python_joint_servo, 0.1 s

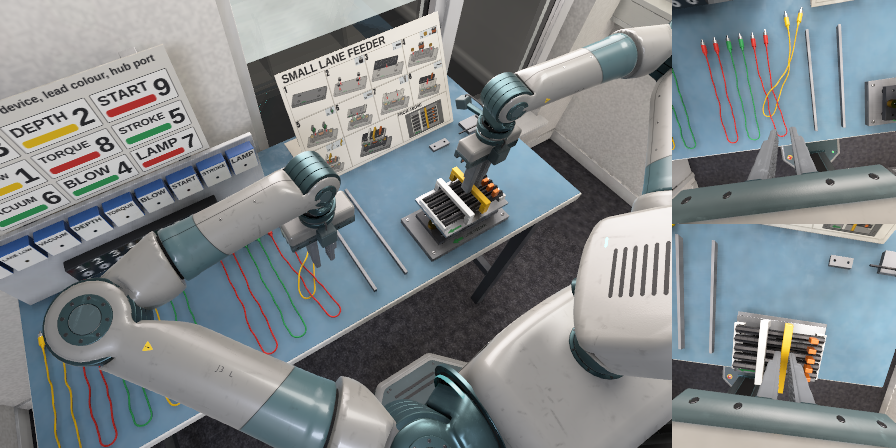R joints 114 49 -105 131 -76 83 79, 450 -221 1010, 0 0 -100, -1 -100 0, 13. L joints 110 44 -94 129 107 -89 85, 450 179 1038, 0 0 -100, 0 -100 0, 22. Torso joints 673. Base. Camera 96 315 1775, 47 -23 -85, -50 -87 -4
right.servo_j([1.995, 0.860, -1.832, 2.287, -1.322, 1.442, 1.383])
right.gripper.move(0.013)
left.servo_j([1.912, 0.762, -1.640, 2.255, 1.862, -1.546, 1.483])
left.gripper.move(0.022)
torso.move(0.673)
base.move(0.000, 0.000, 0.000)

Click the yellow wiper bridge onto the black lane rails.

right.servo_j([1.993, 0.859, -1.833, 2.287, -1.325, 1.441, 1.384])
right.gripper.move(0.000)
